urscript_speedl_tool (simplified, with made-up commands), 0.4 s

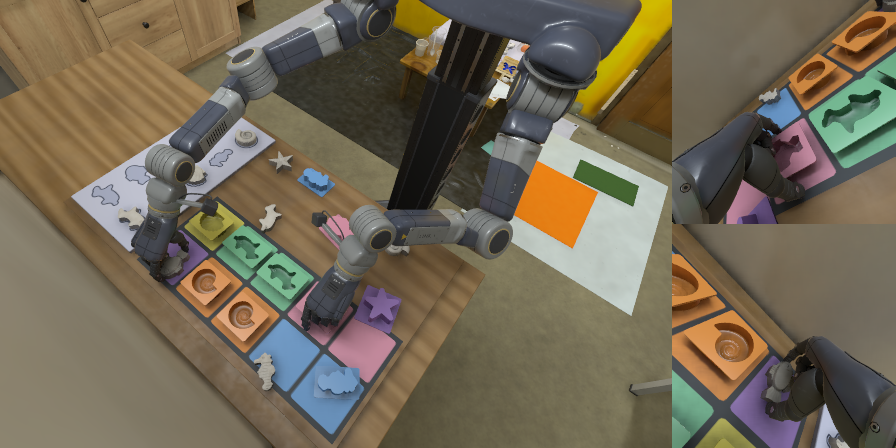R -322 753 359, 0 100 0, -43 0 -90, 44, tips 15 6 124, 15 86 125, 6 44 69, -10 40 61, -21 39 55. L 16 754 260, 0 100 0, 63 0 78, 57, tips 15 2 124, 15 -96 125, 6 -44 74, -10 -40 66, -21 -39 59. Base. Camera 783, 5 84 53, 100 -6 0

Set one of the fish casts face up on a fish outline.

right: speedl(in_tool([-0.006, -0.003, -0.084, -0.01, 0.00, 0.06]), a=5)
right: rq_move(177)
right: set_thumb([0.000, 0.000, 0.000])
right: set_index([0.000, 0.000, 0.000])
right: set_middle([0.000, 0.001, -0.007])
right: set_ring([0.000, 0.001, -0.004])
right: set_little([-0.001, 0.001, -0.004])
left: speedl(in_tool([-0.006, 0.006, -0.078, 0.00, 0.00, 0.02]), a=5)
left: rq_move(103)
left: set_thumb([0.000, 0.000, 0.000])
left: set_index([0.000, 0.000, 0.000])
left: set_middle([0.000, 0.000, 0.000])
left: set_ring([0.000, 0.000, 0.000])
left: set_little([0.000, 0.000, 0.000])
set_base([0.000, 0.000, 0.000])
